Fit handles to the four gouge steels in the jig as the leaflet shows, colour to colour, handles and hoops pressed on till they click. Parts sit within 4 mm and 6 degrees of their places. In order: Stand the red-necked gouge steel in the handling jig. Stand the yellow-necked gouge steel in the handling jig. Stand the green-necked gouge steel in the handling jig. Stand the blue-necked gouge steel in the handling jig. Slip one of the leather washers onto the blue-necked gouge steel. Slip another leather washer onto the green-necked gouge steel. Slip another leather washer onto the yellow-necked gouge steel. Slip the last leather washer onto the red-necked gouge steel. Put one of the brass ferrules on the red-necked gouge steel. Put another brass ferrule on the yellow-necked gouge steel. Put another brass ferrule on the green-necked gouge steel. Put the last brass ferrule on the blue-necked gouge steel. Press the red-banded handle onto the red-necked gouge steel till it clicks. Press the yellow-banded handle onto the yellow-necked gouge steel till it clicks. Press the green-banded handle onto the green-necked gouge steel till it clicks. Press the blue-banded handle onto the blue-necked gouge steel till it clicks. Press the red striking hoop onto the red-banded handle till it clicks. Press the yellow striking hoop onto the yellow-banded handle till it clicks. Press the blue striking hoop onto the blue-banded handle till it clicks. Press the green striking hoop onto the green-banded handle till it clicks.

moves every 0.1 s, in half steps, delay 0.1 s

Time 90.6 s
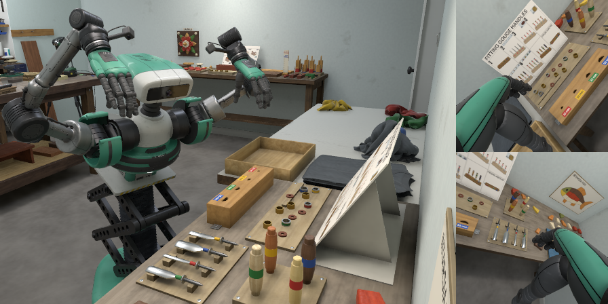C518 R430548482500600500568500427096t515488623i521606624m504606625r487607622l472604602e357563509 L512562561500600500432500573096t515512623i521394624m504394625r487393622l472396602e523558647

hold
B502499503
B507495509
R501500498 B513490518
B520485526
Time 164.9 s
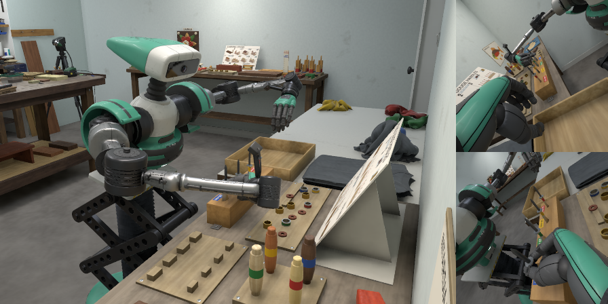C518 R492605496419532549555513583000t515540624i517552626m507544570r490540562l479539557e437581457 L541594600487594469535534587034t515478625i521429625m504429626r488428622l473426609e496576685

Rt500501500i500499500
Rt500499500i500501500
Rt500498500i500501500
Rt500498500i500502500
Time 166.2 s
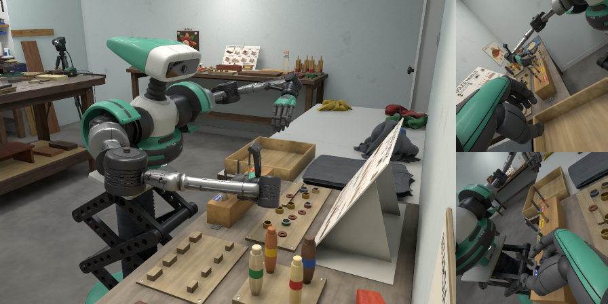C518 R492605496419532549555513583018t515524624i515570625m507544574r490540566l479539559e437581457 L541594600487594469535534587034t515478625i521429625m504429626r488428622l473426609e496576685

hold
R503500497
R509500493
R517500490
R523500486
R532500481
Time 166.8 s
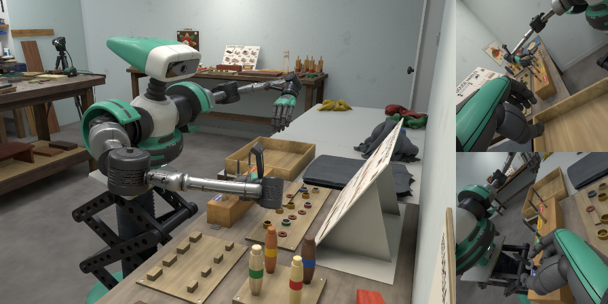C518 R495605494419532549555512583018t515524624i515570625m507544574r490540566l479539559e441581459 L541594600487594469535534587034t515478625i521429625m504429626r488428622l473426609e496576685

R536500478
R525500487
hold
R500498500500500500500
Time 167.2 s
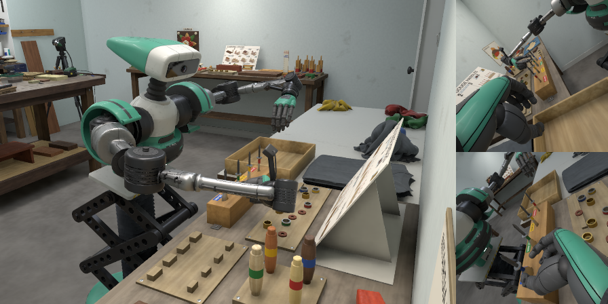C518 R501605491419532549555512583018t515524624i515570625m507544574r490540566l479539559e447582463 L541594600487594469535534587034t515478625i521429625m504429626r488428622l473426609e496576685

hold
R501498498t500503500i500497500
R516492489495502496500t500505500i500495500
R532476481490506489500i500495500e524474515
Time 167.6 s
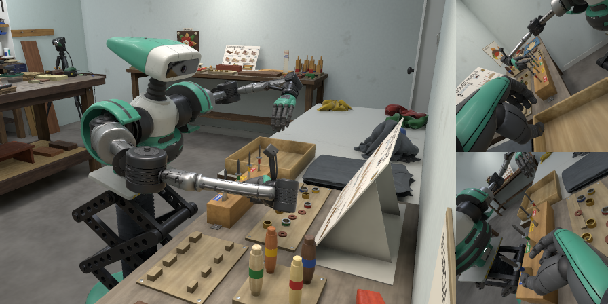C518 R502605490419532549555513582016t515526624i515568625m507544574r490540566l479539559e448582464 L541594600487594469535534587034t515478625i521429625m504429626r488428622l473426609e496576685

R533440479480510480500t501509498i501491498m499500500r500500499e513456506
R527408483475512476500t500501500i500499500r499500500e494442498
R516404487477510477500t501507498i501493498r500500499l500500499
R512426492482508481500t499497501i499503501m500500501r500500501l501500500
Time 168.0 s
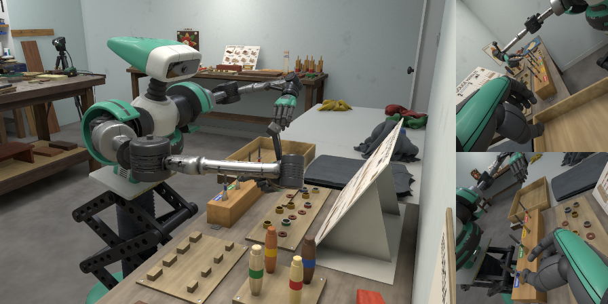C518 R509591486428550549563516576006t515532624i516562625m506544574r490540566l479539559e449571465 L541594600487594469535534587034t515478625i521429625m504429626r488428622l473426609e496576685

R509460495489504491500
R503486497l500500501
R500498500500500500500
hold
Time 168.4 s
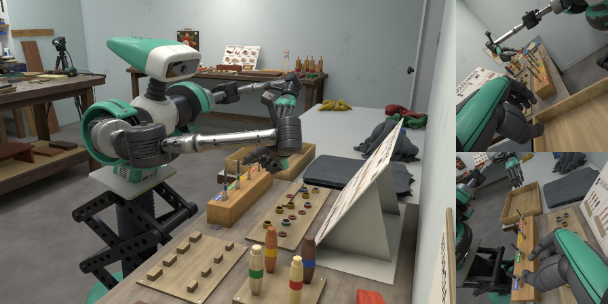C518 R510584485433557547566517573009t515530624i515564625m506544575r490540566l479539560e449568465 L541594600487594469535534587034t515478625i521429625m504429626r488428622l473426609e496576685

hold
hold
hold
hold
R499502502
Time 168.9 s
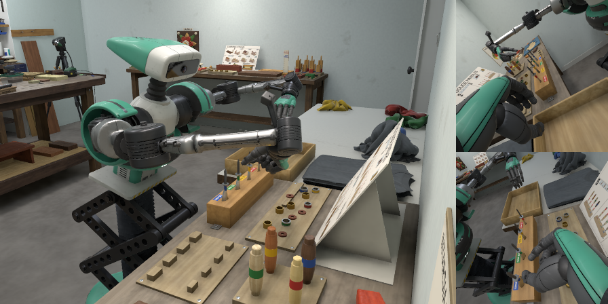C518 R510584485433557547566517573010t515529624i515564625m506544575r490540566l478539560e448568465 L541594600487594469535534587034t515478625i521429625m504429626r488428622l473426609e496576685

hold
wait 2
Rt500499500i499502500
Rt500490502i499513502
Rt500476502i499527502
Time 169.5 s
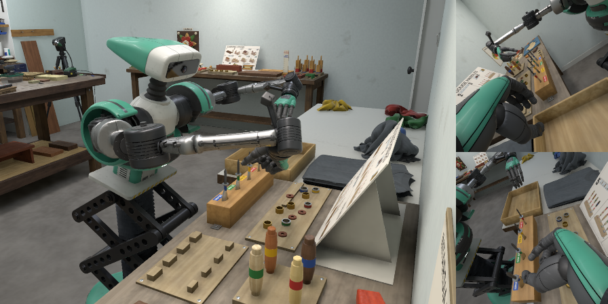C518 R510584485433557547566517573014t515527625i515568626m506544575r490540566l478539560e448568465 L541594600487594469535534587034t515478625i521429625m504429626r488428622l473426609e496576685

Rt500466500i499534499
Rt500469497i501527496
hold
hold
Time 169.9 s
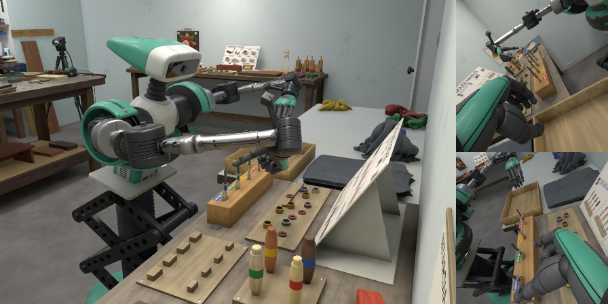C518 R510584485433557547566517573068t515491624i515603624m506544575r490540566l478539560e448568465 L541594600487594469535534587034t515478625i521429625m504429626r488428622l473426609e496576685

hold
hold
hold
R508502492497502497500t500508502i500497501
R515506485494504493500t500513501i500492501
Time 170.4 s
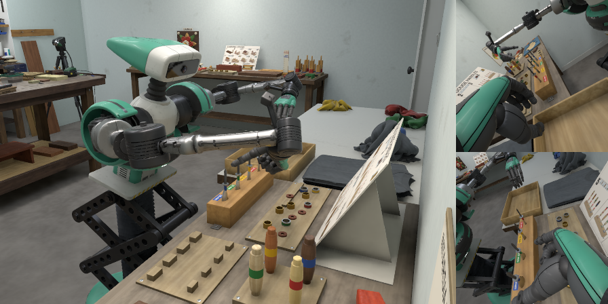C518 R510584485433558547566517573071t515488623i515605624m506544575r490540566l478539560e449568465 L541594600487594469535534587034t515478625i521429625m504429626r488428622l473426609e496576685

R524522480483512484500t501515500i500488501
R528540475471518476500t500512495i500490500
R527550473465524470500t500511489i500494498
R529554473461526465500t501511484i500492490e436492466
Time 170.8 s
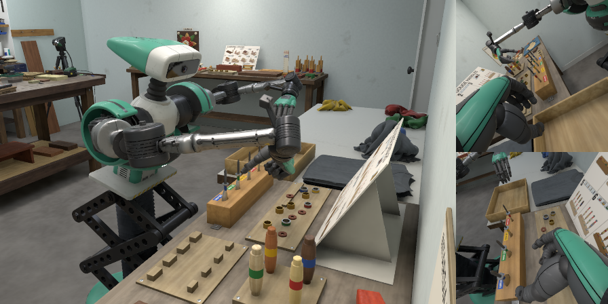C518 R516591480446572543575518564046t515507621i515591626m506544575r490540566l478539560e444567462 L541594600487594469535534587034t515478625i521429625m504429626r488428622l473426609e496576685

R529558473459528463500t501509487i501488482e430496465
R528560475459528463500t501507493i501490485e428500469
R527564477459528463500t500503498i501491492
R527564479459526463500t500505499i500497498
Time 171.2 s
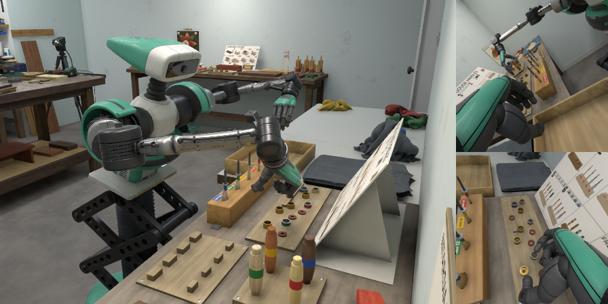C518 R524604474475593527590512542027t517518607i516577609m506544575r490540566l478539560e431567456 L541594600487594469535534587034t515478625i521429625m504429626r488428622l473426609e496576685

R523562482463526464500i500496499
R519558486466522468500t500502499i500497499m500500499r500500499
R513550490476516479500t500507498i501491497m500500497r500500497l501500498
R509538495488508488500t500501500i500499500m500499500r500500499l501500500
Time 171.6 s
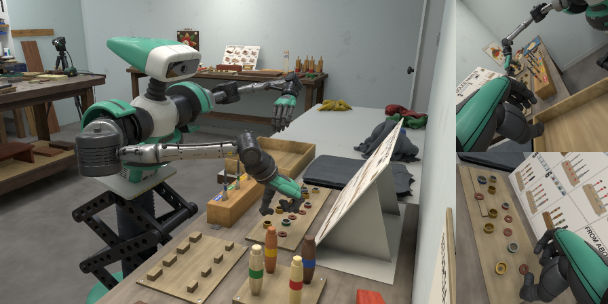C518 R530617469500600504597499525021t516522606i517572607m506544574r490540566l478539560e422569453 L541594600487594469535534587034t515478625i521429625m504429626r488428622l473426609e496576685

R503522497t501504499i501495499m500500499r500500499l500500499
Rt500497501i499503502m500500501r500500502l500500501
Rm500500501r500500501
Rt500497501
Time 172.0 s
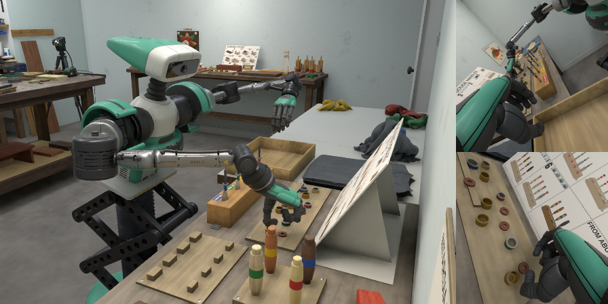C518 R530621469503600501597497523018t516523606i517570608m506543574r490540566l479539559e422570453 L541594600487594469535534587034t515478625i521429625m504429626r488428622l473426609e496576685

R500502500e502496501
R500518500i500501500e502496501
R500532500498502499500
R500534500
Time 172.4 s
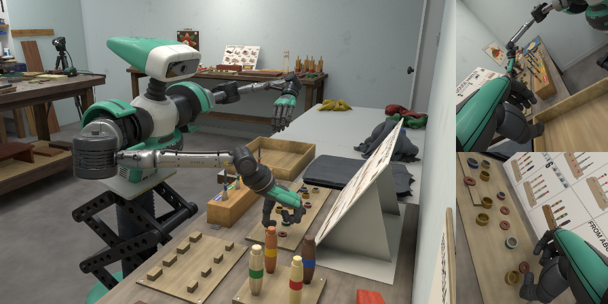C518 R530624468503600500597497523020t517522606i517571608m506543574r490540566l479539560e422570453 L541594600487594469535534587034t515478625i521429625m504429626r488428622l473426609e496575685

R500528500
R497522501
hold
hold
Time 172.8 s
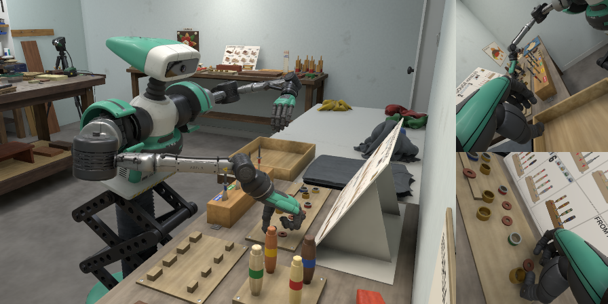C518 R530626468504600500597496522019t516524604i517572608m506543574r490540566l479539560e422571453 L541594600487594469535534587034t515478625i521429625m504429626r488428622l473426609e496575685

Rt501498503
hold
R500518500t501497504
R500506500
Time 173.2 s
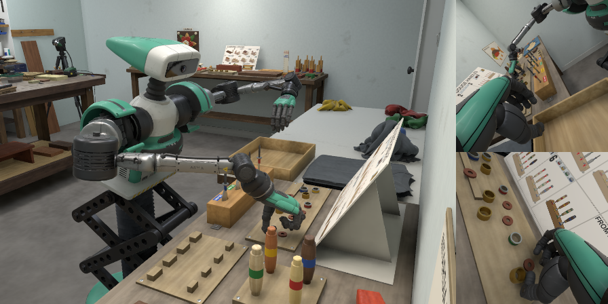C518 R530626468504600500597497522019t516524604i517572608m506543574r490540566l479539560e422571453 L541594600487594469535534587034t515478625i521429625m504429626r488428622l473426609e496576685

R500492500
R500480500501500498500t501497504
R500468500
R499472502t500500499
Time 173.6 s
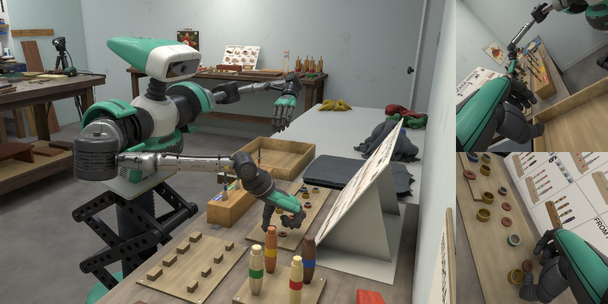C518 R531623468504600500597496522022t517520609i517572608m506543574r490540566l479539560e422570453 L541594600487594469535534587034t515478625i521429625m504429626r488428622l473426609e496576685

Rt500502498
hold
hold
R500488500500482500500
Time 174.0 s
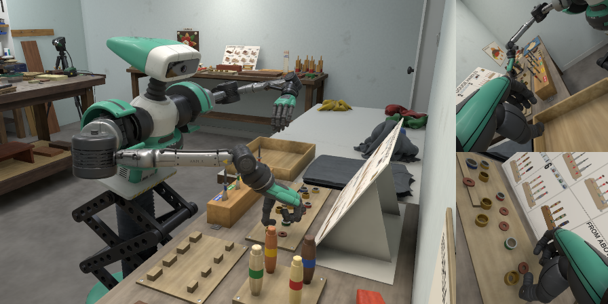C518 R531621469504600500597496522020t517522607i517572608m506543574r490540566l479539560e422570453 L541594600487594469535534587034t515478625i521429625m504429626r488428622l473426609e496576685

R498478499500464500500
R498484499500448500500
R500498500500440500500
R501510498500448500500e534512508
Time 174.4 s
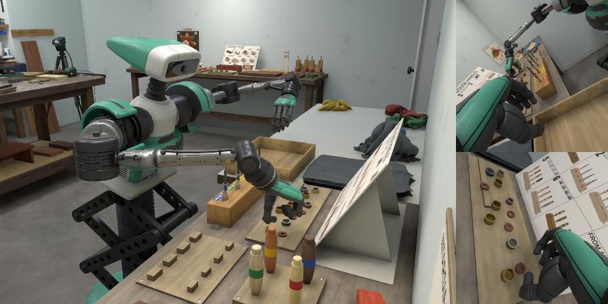C518 R530618469504600501587496549020t517522607i517572608m506543574r490540566l479539560e426572454 L541594600487594469535534587034t515478625i521429625m504429626r488428622l473426609e496575685

R500518500500462500500
R500512500500478500500
hold
hold
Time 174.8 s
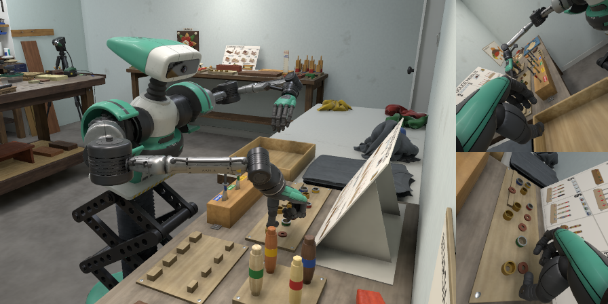C518 R531621468504600501573496568020t517522607i517572608m506543574r490540566l479539560e430574455 L541594600487594469535534587034t515478625i521429625m504429626r488428622l473426609e496576685

hold
R500518500
R500536500
R500538500
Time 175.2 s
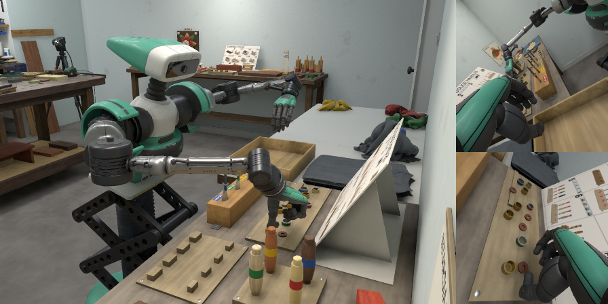C518 R531623468504600501573496568020t517522607i517572608m506543574r490540566l479539560e430575455 L541594600487594469535534587034t515478625i521429625m504429626r488428622l473426609e496576685

R500528500
R500514500
hold
R500500500
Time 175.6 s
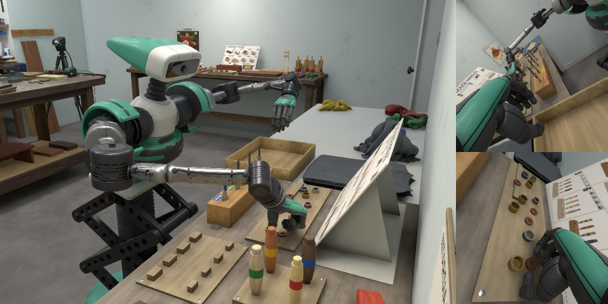C518 R531629468504600501573496568020t517522607i517572608m506543574r490540566l479539560e430577455 L541594600487594469535534587034t515478625i521429625m504429626r488428622l473426609e496576685

hold
Rt500502500i501497500
Rt500504500i501495500
Rt500504500i500495500
Rt500503500i500495500
Rt500502500i500495500
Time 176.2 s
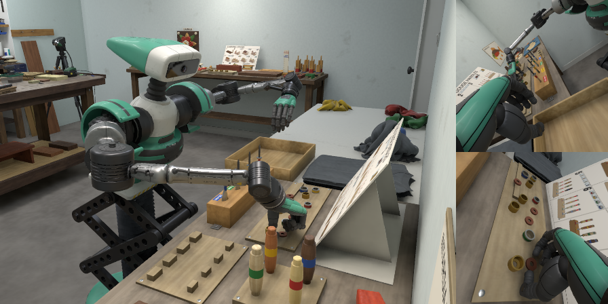C518 R531629468504600501573496568014t517526607i517567608m506543574r490540566l479539560e430577455 L541594600487594469535534587034t515478625i521429625m504429626r488428622l473426609e496576685

Rt500502500i501495500
Rt500503500i501495500
Rt500503500i500495500
Ri500497500
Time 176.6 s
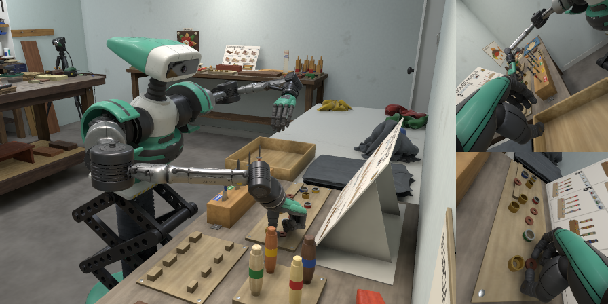C518 R531629468504600501573496568009t517529607i518561608m506543574r490540566l479539560e430577455 L541594600487594469535534587034t515478625i521429625m504429626r488428622l473426609e496576685

Rt500500498i500498498m500500499r500500499l500500499
Rt500500498m500500498r500500498l500500498
R498498499t500502499i500497499m500500497
R498492499r500500498l500500498
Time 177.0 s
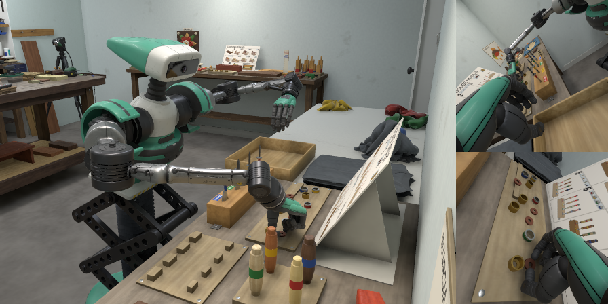C518 R531629468504600501573496568009t517528606i518561608m506543573r490540564l479539558e430577455 L541594600487594469535534587034t515478625i521429625m504429626r488428622l473426609e496576685

R499484502
R498474504
R487454510499502502500
R472434519499506502500e468468493
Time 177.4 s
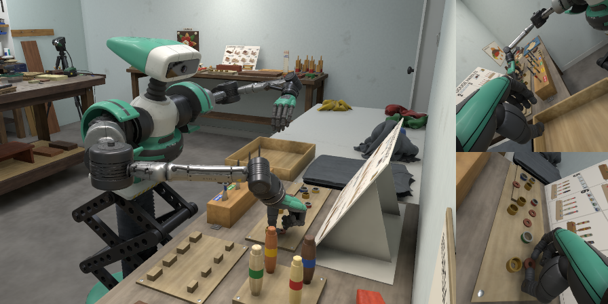C518 R530625469504600501573497568008t517530607i518561609m506543571r490540563l478539557e429575454 L541594600487594469535534587034t515478625i521429625m504429626r488428622l473426609e496576685

R457418529500508500500e452462490
R443414541500508500500e443466491
R434418546501510503500
R431420548501510503500
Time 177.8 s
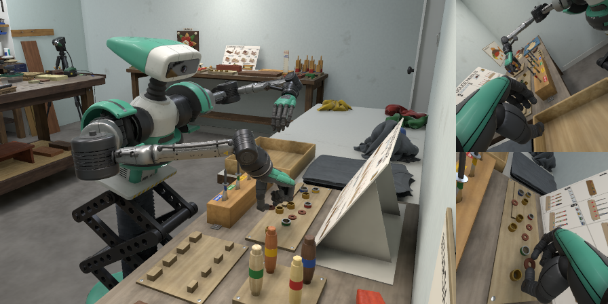C518 R520608476504600500577497564008t517530607i518561609m506543571r490540563l478539557e417568452 L541594600487594469535534587034t515478625i521429625m504429626r488428622l473426609e496575685

R430426550501510503500
R427430553499510502500
R424442554499510502500
R428456551501508503500
